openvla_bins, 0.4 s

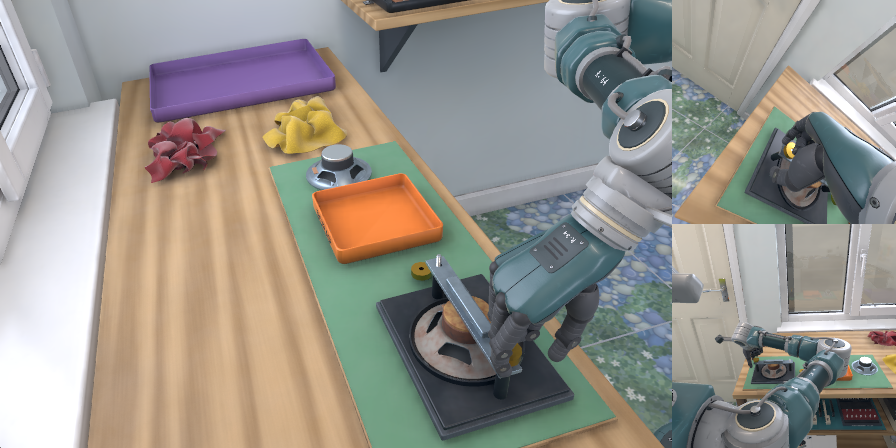R 187 127 527, 7 80 59, -96 22 -18, 24, tips 15 21 124, 14 76 125, 6 44 74, -10 40 66, -21 39 60. Camera 521, -8 -80 -59

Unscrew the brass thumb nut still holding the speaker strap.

99 119 144 128 128 128 57 128 128 128 128 129 128 128 128 128 128 128 128 128 128 128
